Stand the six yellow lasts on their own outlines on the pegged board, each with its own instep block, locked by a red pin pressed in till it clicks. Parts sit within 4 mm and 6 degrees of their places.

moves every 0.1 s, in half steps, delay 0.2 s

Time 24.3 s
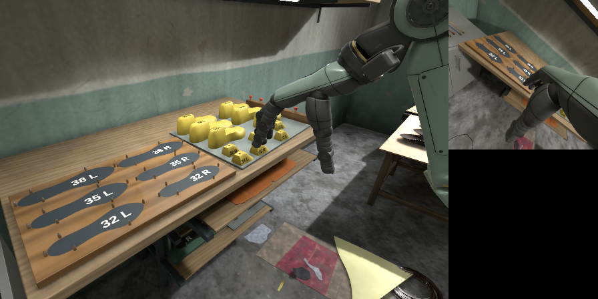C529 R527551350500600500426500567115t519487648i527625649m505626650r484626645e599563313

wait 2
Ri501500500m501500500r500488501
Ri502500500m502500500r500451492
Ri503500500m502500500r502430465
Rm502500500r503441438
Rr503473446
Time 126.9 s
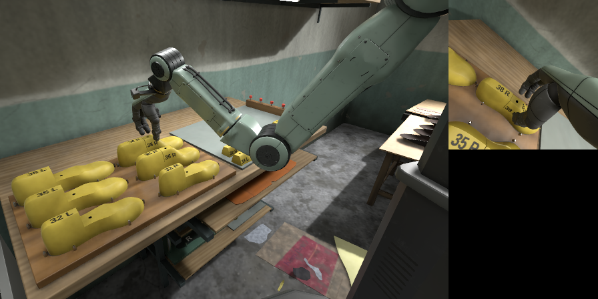C529 R438581437502600503428499570052t519520648i531590650m508591650r487549574e529571389

R600498536
R600500536496500498500r500500501
R601502535
R601502535
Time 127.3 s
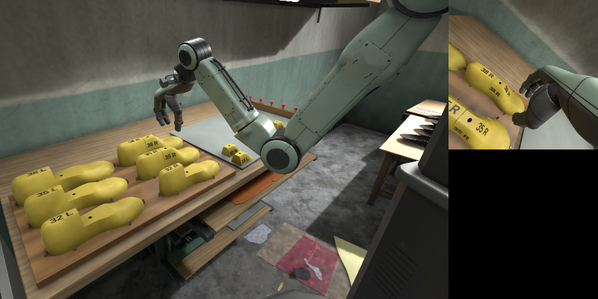C529 R458577444502600503428500570052t519520648i531591650m508592650r487549579e540576391

R601502535499498498500
R600502533
R598502535499500498500
R598500535
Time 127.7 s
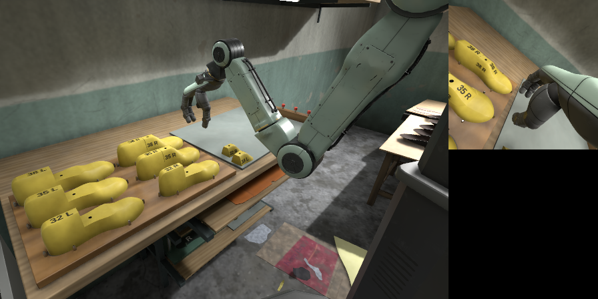C529 R480578451502600501427500569052t519520648i531592650m508592650r487549579e552579391

R600500533499500498500
R600500533
R598502535499500498500
R598502535
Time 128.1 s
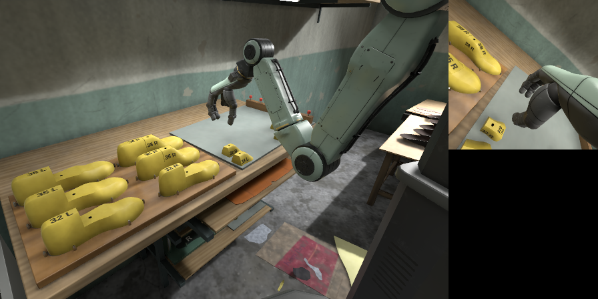C529 R502577458501600501427501569052t519520648i531592650m508592650r487549579e562581391

R598500535498500497500
R598500535
R597502536499500498500
R597506533
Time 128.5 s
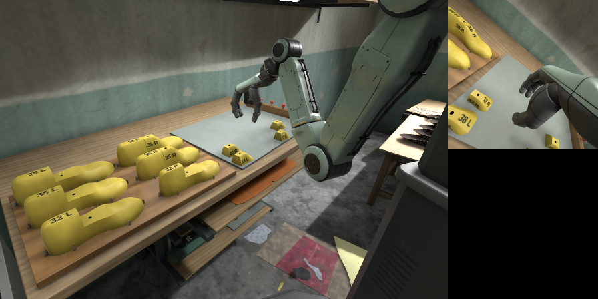C529 R524578466502600499427502568052t519520648i531592650m508592650r487549579e569581393

R597512533499500498500
R593522531
R578534528499500498500
R560544521
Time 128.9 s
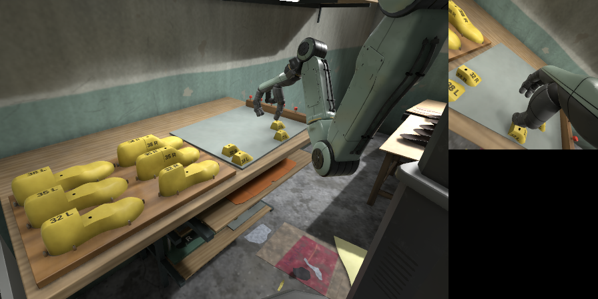C529 R545580473501600499427502568052t519520648i531592650m508592650r487549579e575581395

R535542513
R517534505
R504522502
R500510500
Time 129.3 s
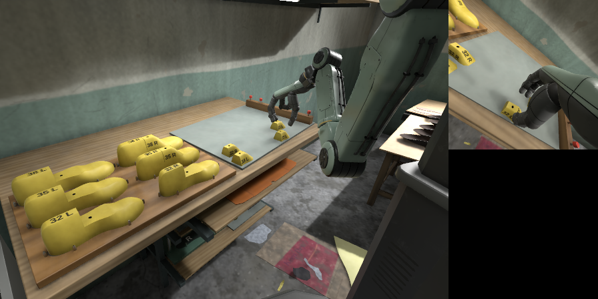C529 R557588477501600498427502568052t519520648i531592650m508592650r487549579e578582392

R500504500
hold
hold
hold
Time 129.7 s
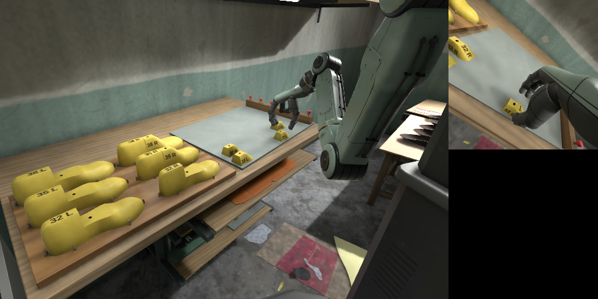C529 R557591477502600498427503568052t519520648i531592650m508592650r487549579e578582391

hold
R499514498
R499530498
R500540500
R500542500
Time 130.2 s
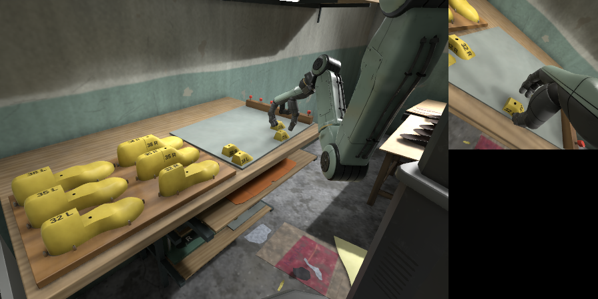C529 R557594477502600498427503568052t519520648i531592650m508592650r487549579e578583389

R500536500500500500500
R499526498
hold
R500502500
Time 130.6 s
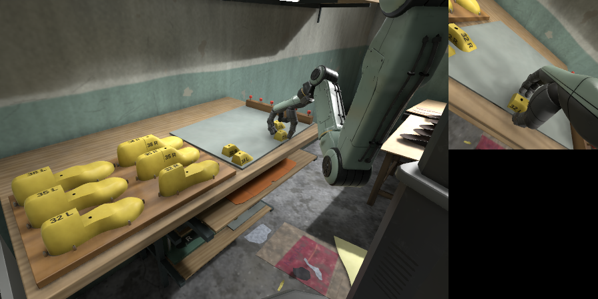C529 R557602477502600498427503568052t519520648i531592650m508592650r487549579e577583385

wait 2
Rt500503500i500497500m500496500
Rt500505500i500495500m500494500
hold
Rt500504500i500495500m500494500
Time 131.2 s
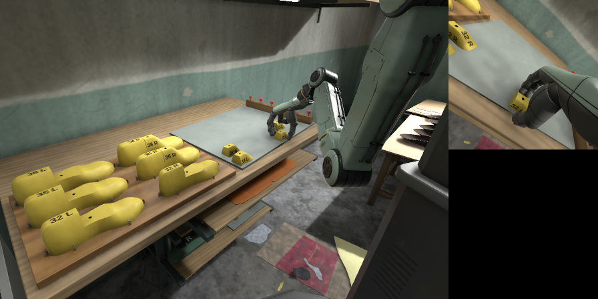C529 R557602477502600498427503568049t519521648i531590650m508590650r487549579e577583385

Rt500503500i500495500m500494500
Rt500503500m500494499
Rt500504500i500495500m500494499
Rt500499500i500496500m500499500
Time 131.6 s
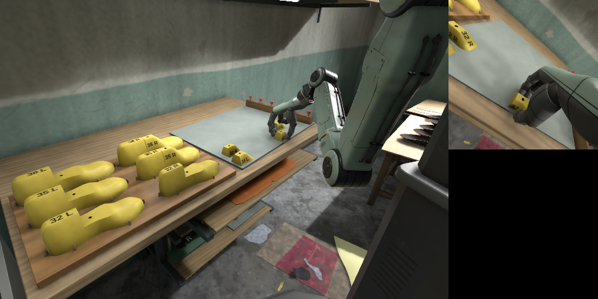C529 R557602477502600498427503568037t520526648i531583650m508582650r487549579e577583385

Ri500495500
Ri500495500
Ri500495500
Rt500505499i500499499m500498499
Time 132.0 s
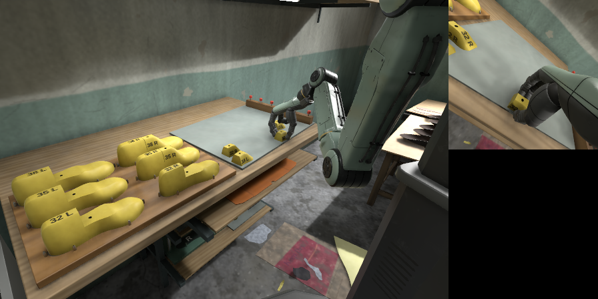C529 R557602477502600498427503568035t520525649i531578650m508581650r487549579e577583385

Rt501516497i499496498m500493497r500500498
Rt502524495i499491497m500489496r500500496
R500488500t502525494i498488497m499488496
R500468500t502524494r500500497
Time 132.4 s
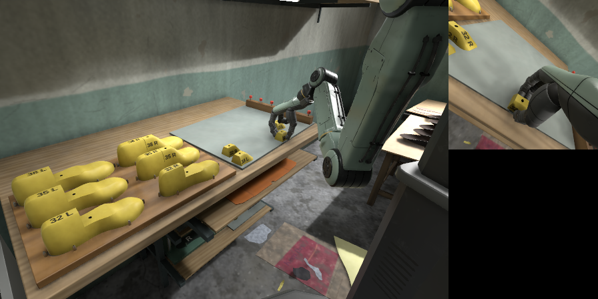C529 R557602477502600498427503568031t520528648i531577649m508580649r487549578e577583385

R498440501t502525493i498487496m499487495r500500497
R496412498r500500497
R480402485501500502500r500501497
R456410463504500502500r500501497
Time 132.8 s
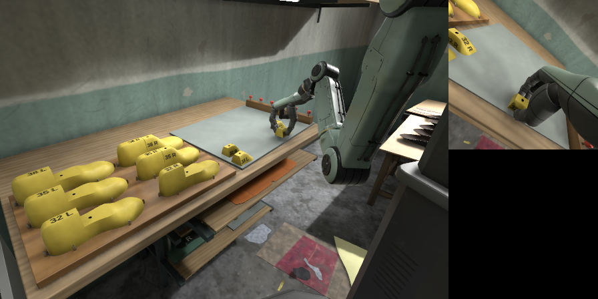C529 R557592477502600498427503568030t520529648i530576650m508579649r487549574e578582392

R431436442
R413470428r500501497
R405492425
R409498426496500501500
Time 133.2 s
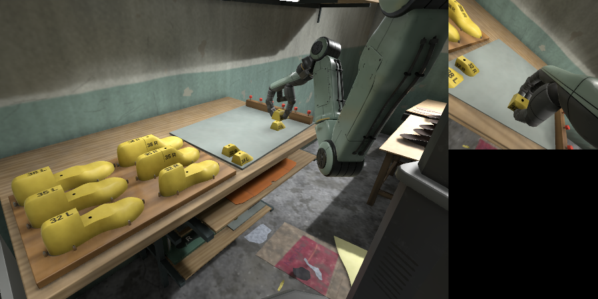C529 R546576468501600501427500568030t520529648i530576650m508579649r487550570e574582392

R414500430r500501499
R420500433496500501500
R421500435
R422500437498500501500
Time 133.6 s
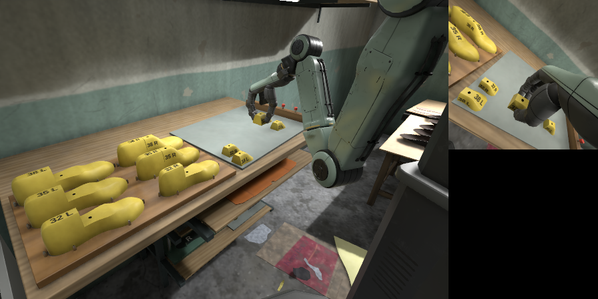C529 R526576452502600499427502569030t520529648i530576650m508579649r487551568e570584384

R425500437
R427500436498500501500
R428500434
R428500434
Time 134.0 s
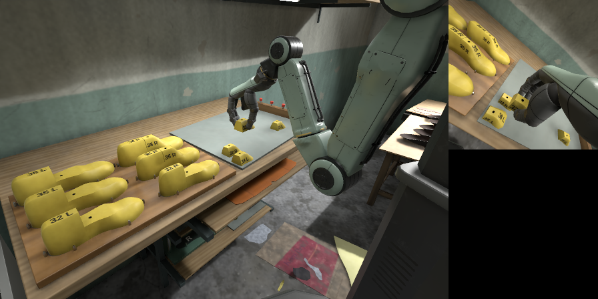C529 R509575438503600498428503569030t520529648i530576650m508579649r487551568e567584379

R427500433
R426500431498502501500
R424500430
R422498427
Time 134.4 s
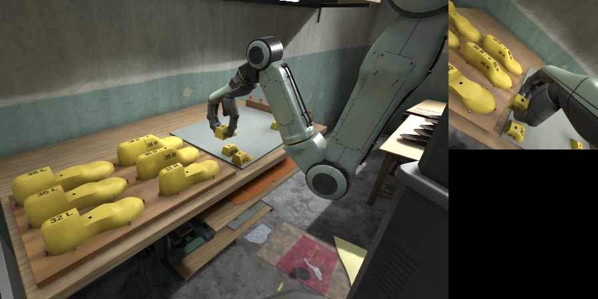C529 R493576423503600498428503569030t520529648i530576650m508579649r487551568e562583377

R421498422
R417500417
R416500413
R416498413
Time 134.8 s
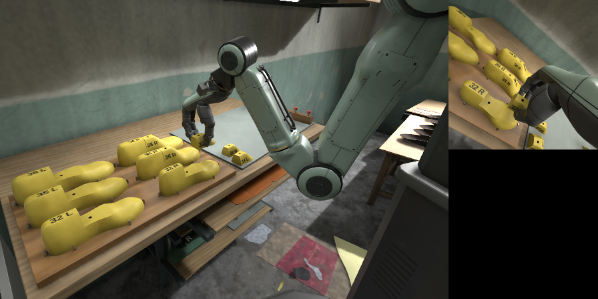C529 R475576406503600498429503570030t520529648i530576650m508579649r487551568e552582374

R416498413501502502500
R418500412
R417500410498500501500
R418498409
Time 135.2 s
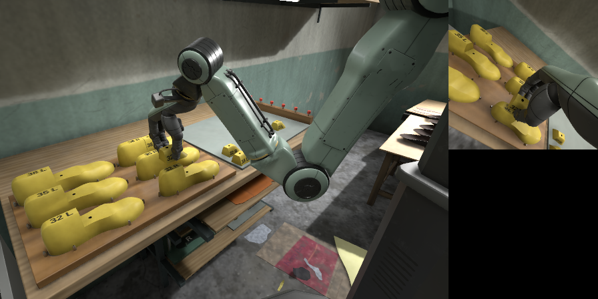C529 R457576387503600499429503571030t520529648i530576650m508579649r487551568e539578367

R418498409
R420500411
R424510417
R438528431
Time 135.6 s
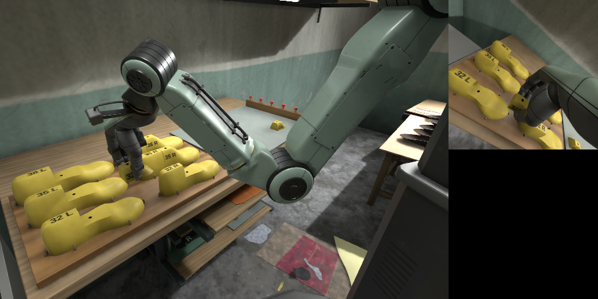C529 R439576366503600498430503571030t520529648i530576650m508579649r487551568e525571359

R459540454
R481542479
R496536498
R502524506498502501500
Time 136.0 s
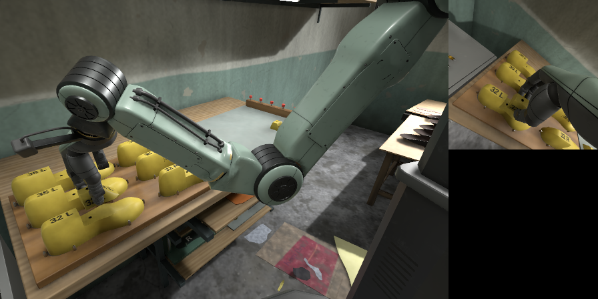C529 R427582353503600498429503571030t520529648i530576650m508579649r487551568e522568354

R501512504
hold
hold
hold
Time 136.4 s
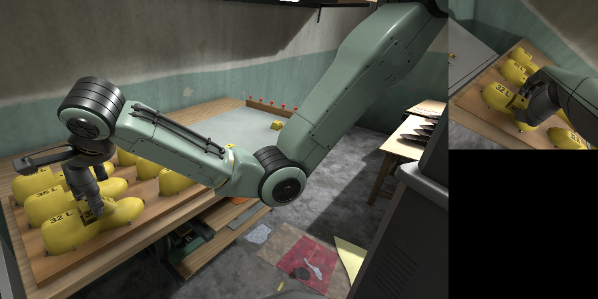C529 R427587353503600498430503571030t520529648i530576650m508579649r487551568e523569354

hold
hold
R497504500500498503500t501525494m500488496
R494510499
R494514499
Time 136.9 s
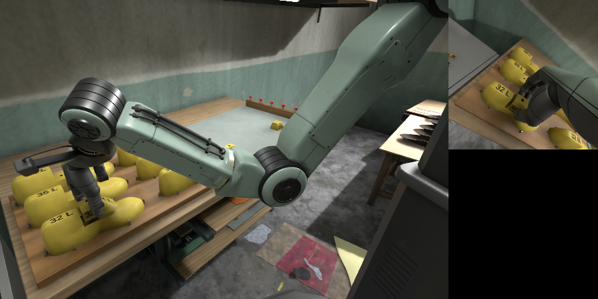C529 R426587353502600498430503571030t520529648i530576650m508579649r487551568e524569355

R497514500500498500500
R500510500
hold
hold
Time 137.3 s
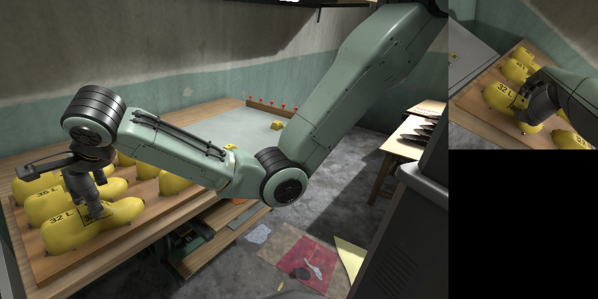C529 R425590353501600498429503570030t519529649i530576650m508579650r487551568e524570355

R500500500t501513497i499494498m500493498
Rt501500500i500499500m500499500
Rt500499500i500501500m500501500
hold
Rt500500499i500501500m500501500
R500496500i500501500m500501500
R500478500t500496500i500506500m500505500r500500501
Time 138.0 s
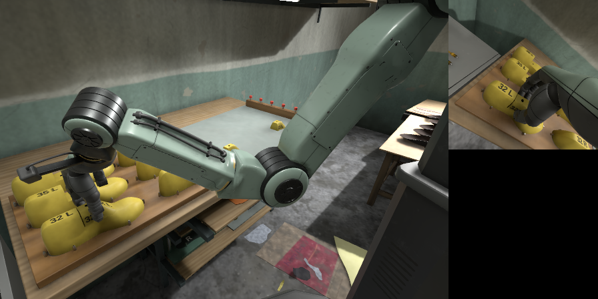C529 R425590353501600498429503570034t519526649i531578650m509581650r487551568e524570355

R504460505t500493501i500511500m500509500r500498505
R520448522t500491501i500513500m500511500r500499506
R540448545t501495500r500499506
R560466567t501499500r500499506
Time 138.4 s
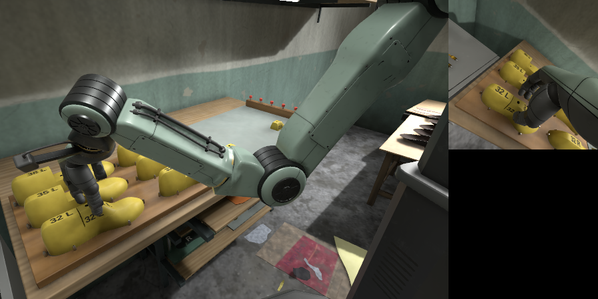C529 R427582355501600498429502570050t519520649i531588650m509590650r487550572e523569355

R574486584r500498505
R579498591i500501500r500499504
R579500591
R580502589
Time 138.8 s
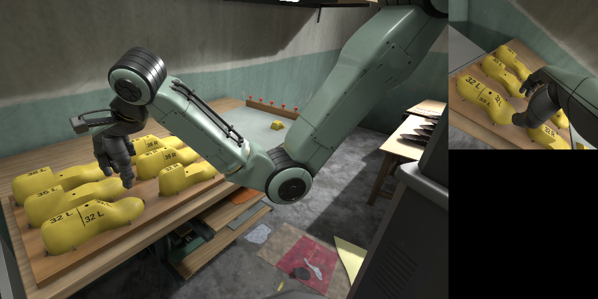C529 R442577372500600497429502570055t520519649i531593650m509593650r487548579e532575363

R580502589
R580502592
R580500592
R579500591502498499500
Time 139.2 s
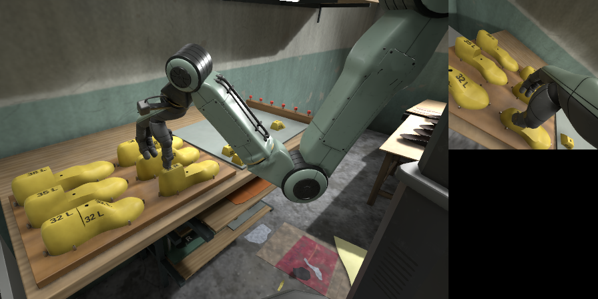C529 R460578391501600497429502570055t520519649i531593650m509593650r487548580e545580371

R579500588
R579500588
R578500589
R575500586
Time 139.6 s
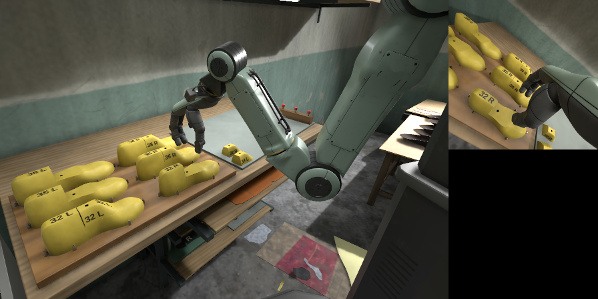C529 R477577411501600497428502569055t520519649i531593650m509593650r487548580e557583375

R573500583
R571502581
R570500580
R570500580
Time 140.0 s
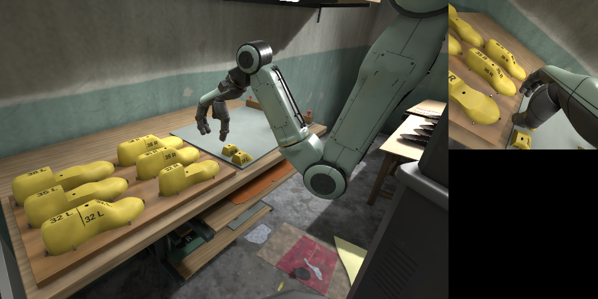C529 R493578430501600497428502569055t520519649i531593650m509593650r487548580e563584378

R571500581
R573500583500500497500
R573500583
R574500584502500499500
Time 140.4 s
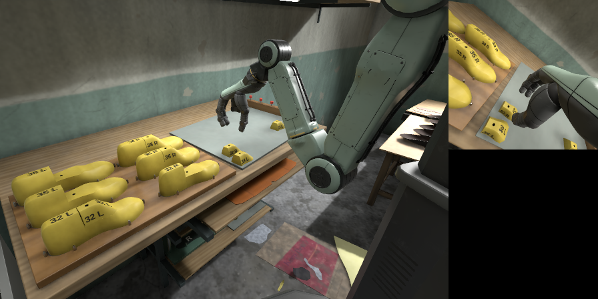C529 R509578448501600497427503569055t520519649i531593650m509593650r487548580e566583384

R576500587
R578500589
R578500589502500499500
R578500589
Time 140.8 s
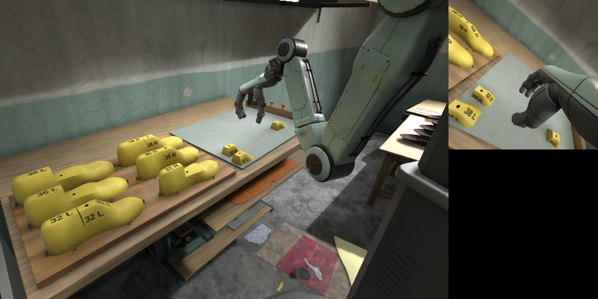C529 R526578467501600497427503569055t520519649i531593650m509593650r487548580e569581394

R579500588
R579504588502500499500
R578512589
R571524581
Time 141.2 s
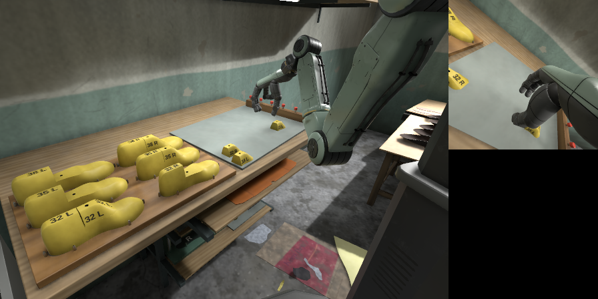C529 R544578486501600497427503568055t520519649i531593650m509593650r487549580e574577407

R560538567
R543546548
R524542527503500498500
R509532511
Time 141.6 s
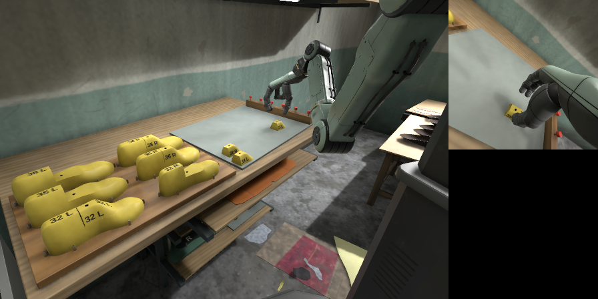C529 R557586502501600497427503568055t520519649i531593650m509593650r487549580e579574414

R501520502
R499510498
hold
hold
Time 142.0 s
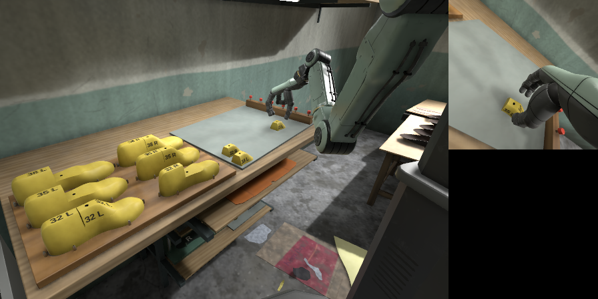C529 R559590503502600498427503568055t520519649i531593650m509593650r487549580e579575413

hold
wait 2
R497514500
R497532500
R499542498
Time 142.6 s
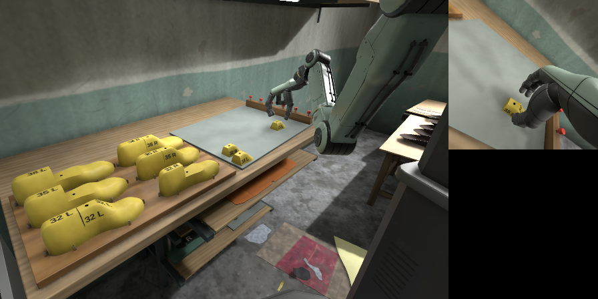C529 R558592503502600498427503568055t520519649i531593650m509593650r487549580e579575412

R500542500
R500534500500500500500
R500524500
R500512500
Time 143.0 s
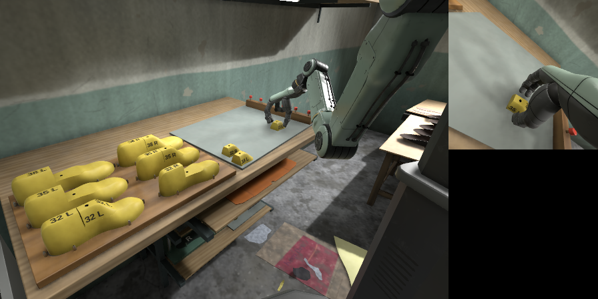C529 R558600503502600498427503568055t520519649i531593650m509593650r487549580e579577409

hold
R500500500
hold
Rt500502500i500498500m500498500
Rt500506500i500495500m500494500
Ri500495500
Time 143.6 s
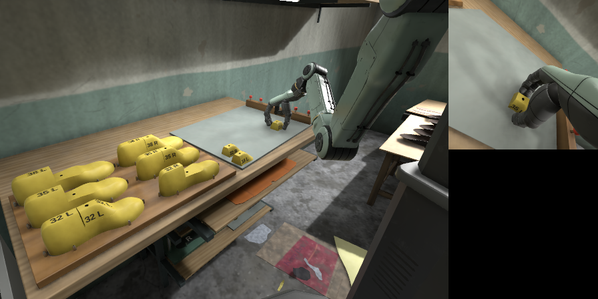C529 R558602503502600498427503568055t520519649i531593650m509593650r487549580e579577408

Rt500505500i500495500m500494500
Rt500505500i500495500m500494500
Ri500495500m500494500
Rt499505500i500495500m500494500
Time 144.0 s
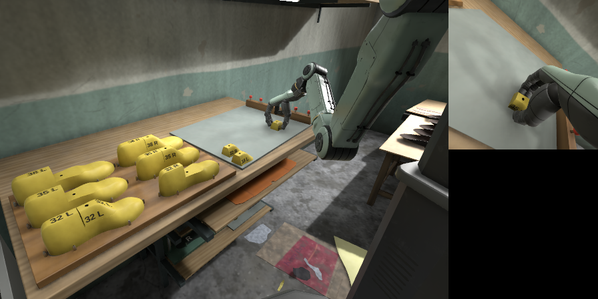C529 R558602503502600498427503568041t520526649i531586650m509586650r487549580e579577408

Rt499500499i500495500m500499499
Ri500495500
Ri500495500
Rt500505499i500499499m499497499
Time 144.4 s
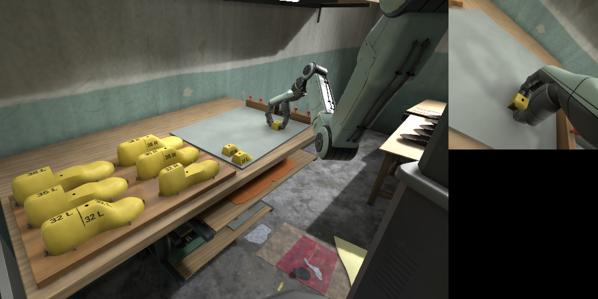C529 R558602503502600498427503568037t519526649i531580650m509583650r487549580e579577408

Rt502516497i499495498m499493498r500500497
Rt503525494i499491497m499489497r500500496
Rt502526493i499488497m500488496
R500496500t502525494r500500497
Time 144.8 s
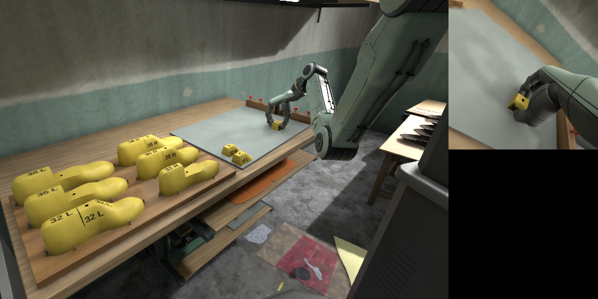C529 R558602503502600498427503568033t520528648i531579650m508582649r487549577e579577408

R500480500i498488497r500500497
R500458500m499488496r500500497
R499428498r500501497
R492404493r500501497
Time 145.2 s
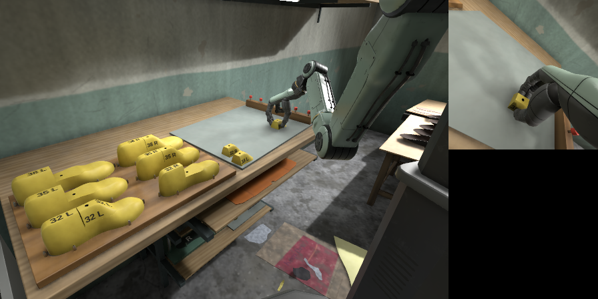C529 R558597503502600498427503568032t520529648i531579650m508582650r487549573e579576410

R467404475
R442418452r500501497
R420450431
R406482419
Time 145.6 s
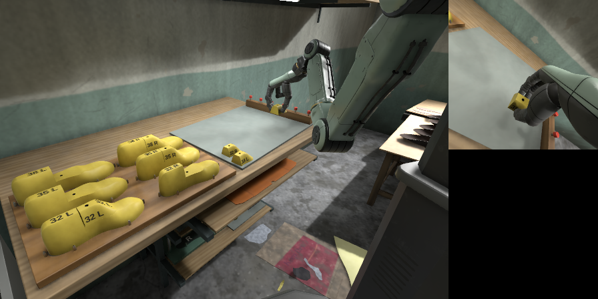C529 R552578498502600499427502568032t520529648i530579650m508582650r487550570e576574414

R402498414r500501499
R403500416498502501500
R403500416
R403500416
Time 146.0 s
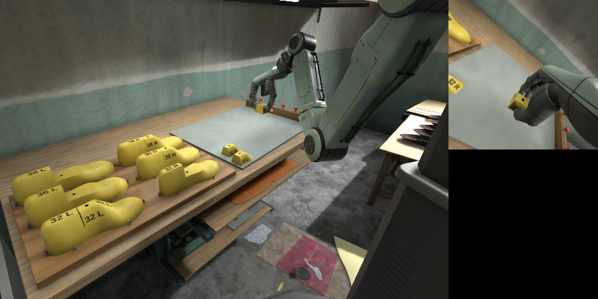C529 R531576480502600499427503569032t520529648i530579650m508582650r487551568e568578404

R403500416
R404500417
R409500419498500501500
R410498421
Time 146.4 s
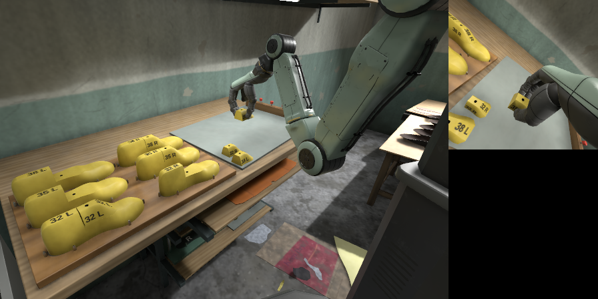C529 R509576461502600499428503569032t520529648i530579650m508582650r487551568e562581394

R410500421
R409500419498500501500
R406500419
R406500419
